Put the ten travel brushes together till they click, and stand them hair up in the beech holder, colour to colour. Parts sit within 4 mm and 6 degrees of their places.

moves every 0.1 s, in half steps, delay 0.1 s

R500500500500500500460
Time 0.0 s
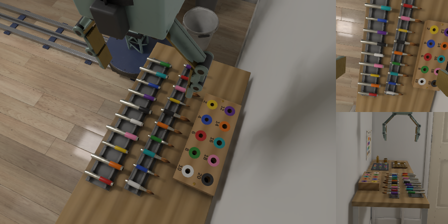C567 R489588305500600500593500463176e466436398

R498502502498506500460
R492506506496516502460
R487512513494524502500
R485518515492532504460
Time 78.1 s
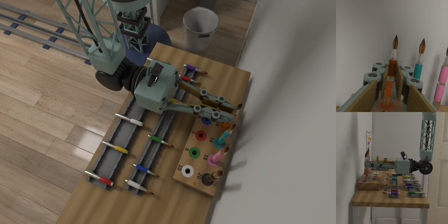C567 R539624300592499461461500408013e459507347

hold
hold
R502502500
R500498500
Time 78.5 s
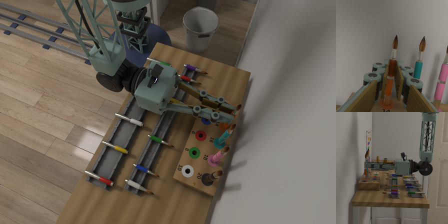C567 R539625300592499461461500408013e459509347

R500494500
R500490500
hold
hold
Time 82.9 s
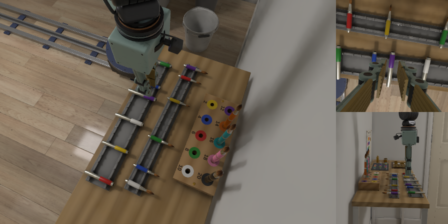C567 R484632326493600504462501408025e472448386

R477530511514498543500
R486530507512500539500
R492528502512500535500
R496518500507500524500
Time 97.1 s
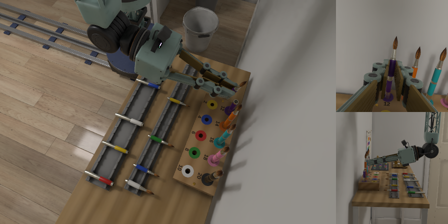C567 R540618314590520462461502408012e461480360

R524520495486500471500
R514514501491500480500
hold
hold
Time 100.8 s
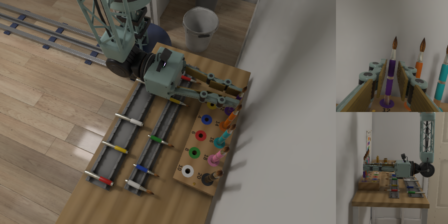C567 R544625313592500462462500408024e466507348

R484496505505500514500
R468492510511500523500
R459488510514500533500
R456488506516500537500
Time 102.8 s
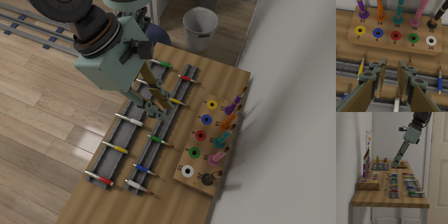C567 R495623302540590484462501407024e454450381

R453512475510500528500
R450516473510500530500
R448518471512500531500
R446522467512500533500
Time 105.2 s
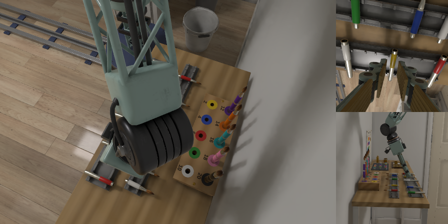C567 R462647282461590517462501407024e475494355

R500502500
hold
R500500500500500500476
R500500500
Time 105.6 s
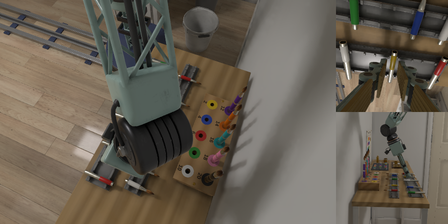C567 R462648282461590516462500407024e475494355

hold
hold
hold
hold
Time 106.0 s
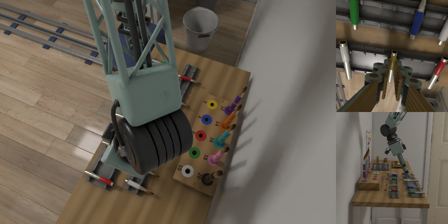C567 R462648282461590516462500407009e475494355

R502492502498500498500
R504480506496500494500
R513466515493500484500
R525456525490500472500
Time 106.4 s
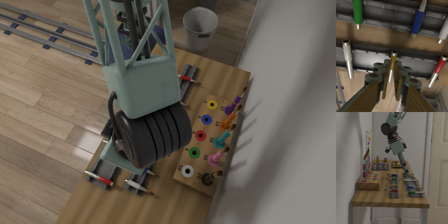C567 R463645283463592514462499407009e475491356

R538450536488502463500
R553450545486502459500
R565456550486500457500
R573462556488500457500
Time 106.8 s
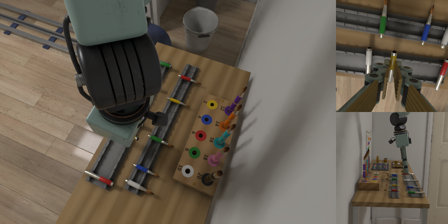C567 R472636291485599504462498407009e469471367

R575468554490500459500
R575474550490500463500
R573478544492500464500
R564482537492500468500
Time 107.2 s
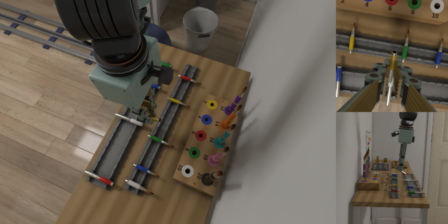C567 R488630302511599494462498407009e465455378

R556486529492500472500
R552490527495500474500
R549490525495500474500
R549490521493498476500
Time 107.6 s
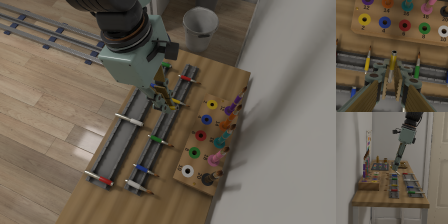C567 R499627308527595488461499408009e464449383

R549492519493498476500
R547494519493500476500
R547494519493500476500
R549494517491498474500
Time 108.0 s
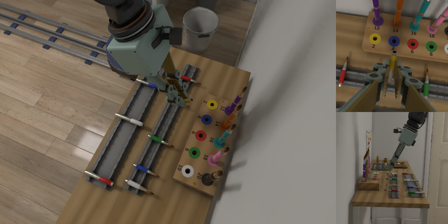C567 R509626313541589482461500408009e463447385

R551496515491498474500
R553498515490500470500
R557498515486500465500
R557502511484500459500
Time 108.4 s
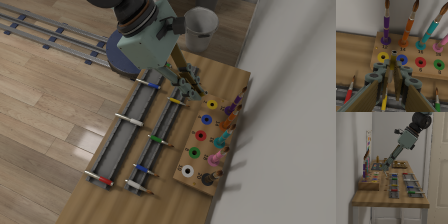C567 R520625317556580477461500408009e464449383

R548504505484498457500
R538508502484498457500
R526512501484498457500
R514516499484500461500
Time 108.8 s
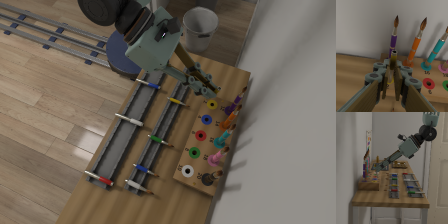C567 R529626318575559469461500408009e462459374

R506518500488500471500
R502514500493500482500
hold
hold
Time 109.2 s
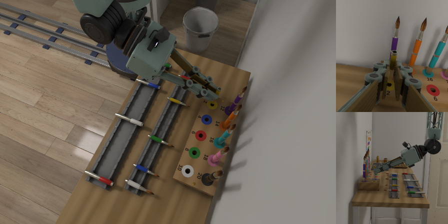C567 R531629318583543465461500408009e459474363

R502500500
R502500500500500500500
R502504500
R500510500
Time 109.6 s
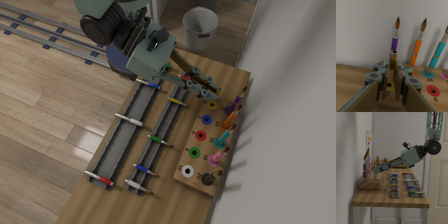C567 R531629318583543465461500408009e458475362

R500518498
R500524500498500498500
R502530500
R500532500
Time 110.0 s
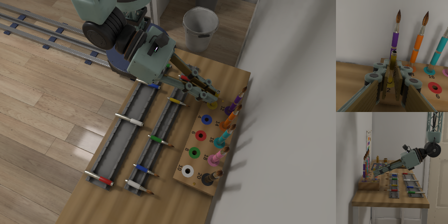C567 R531633318584542465461500408009e459479360

R500532500
R500528500
R500520500
R500512500
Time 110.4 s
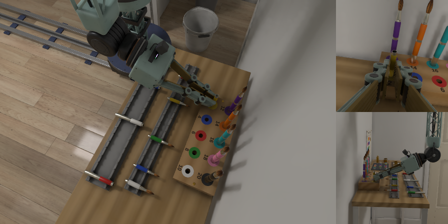C567 R531639318584542465462500408009e459486356

R500506500502500502500
hold
hold
hold
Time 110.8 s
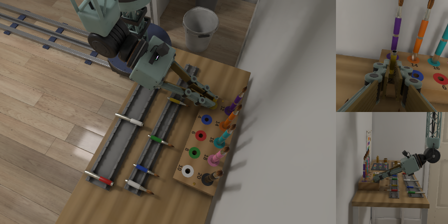C567 R531640318584543465462500408009e459487356

R500500500498500500512
hold
hold
hold
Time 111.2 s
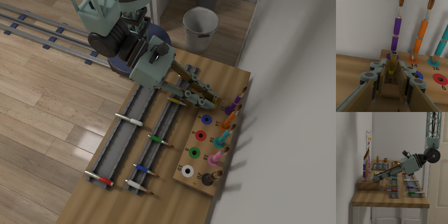C567 R531640318584542465461500408022e459487356

R492498502504500504500
R476494509511500513500
R461490516517500525500
R453486519522500531500
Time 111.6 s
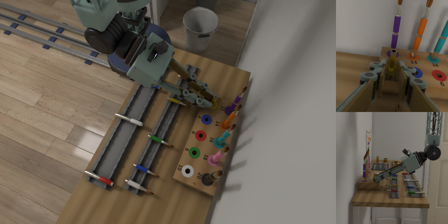C567 R528640319581549467461502408022e458483358

R453484515526498533500
R455484511528498535500
R458486508526496535494
R462488506524496533500
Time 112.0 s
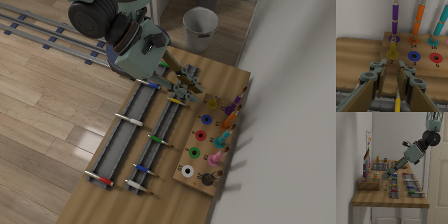C567 R518637322569569478461510408022e457465369

R466492502522496533500
R474492499520496531500
R478494499516498529500
R478498497514498527500
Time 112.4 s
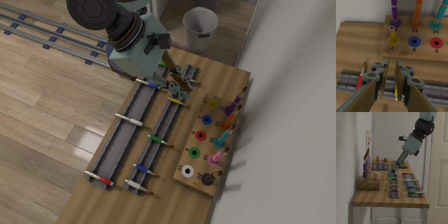C567 R512635323553584491461515409016e459456376

R482500499512496529500
R486502497508496530500
R490504497506496532500
R492508498500498532500
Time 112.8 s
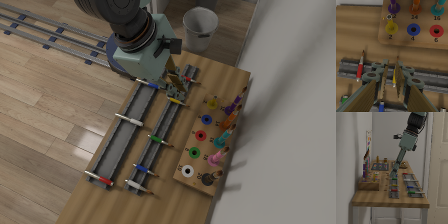C567 R508635323537593499460514409016e464453380

R494512498496498532500
R498516502494500532500
R502522500496500532500
R504520500497500524500
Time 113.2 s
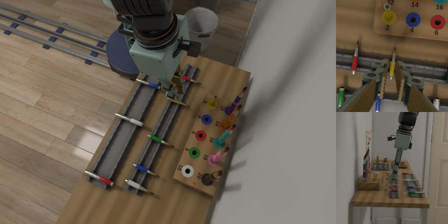C567 R507637322517599497459504409016e474452383

R502510498499500514500
hold
hold
R498504502
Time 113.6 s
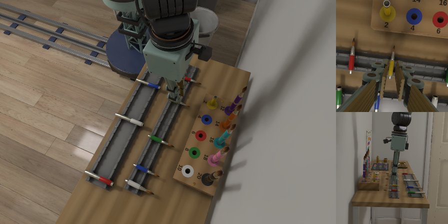C567 R507639322508600497459500409016e480454383

R498518502
R498532500
R500538500
R500534500
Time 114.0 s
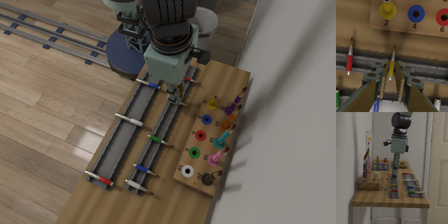C567 R507644322508600497459500409016e481456381

R500524500
R500516500
hold
hold
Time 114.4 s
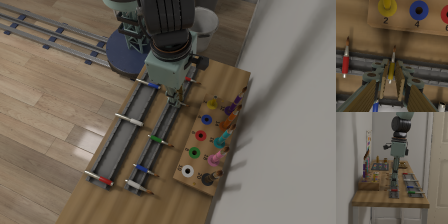C567 R507648322508600497459500409016e482460379

hold
R500504500500500500492
R500504500500500500492
R500504500500500500492
R500504500500500500490
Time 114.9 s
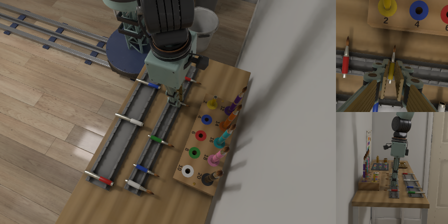C567 R507648322508600496459500409010e482460379

hold
hold
R500500500
R498486500500500494500
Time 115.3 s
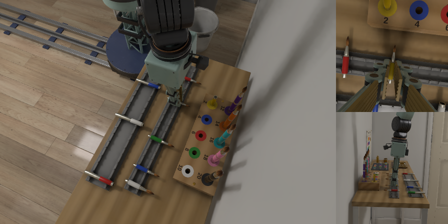C567 R507648322508600496459500409009e482460379

R498472502497500488500
R496464504499500480500
R496470504501500478500
R496474500501500476500
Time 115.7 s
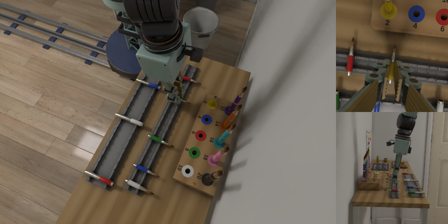C567 R506642323517598495459502409009e478456381

R498474502500500472500
R498470502500502468500
R498466500500502466500
R500466500498502464500
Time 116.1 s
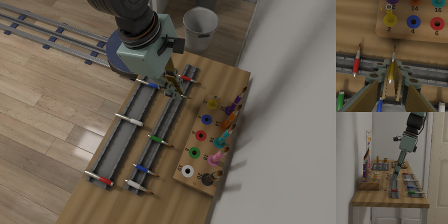C567 R506637324535594494459510409009e467452381

R504466500496504462500
R510464501490504461500
R514464501486504461500
R518466499482504461500
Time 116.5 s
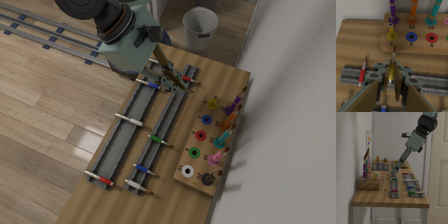C567 R507629324556582488460515410009e456451380

R524470497482504459500
R530472494480504459500
R532476492478504461500
R536480494478504461500
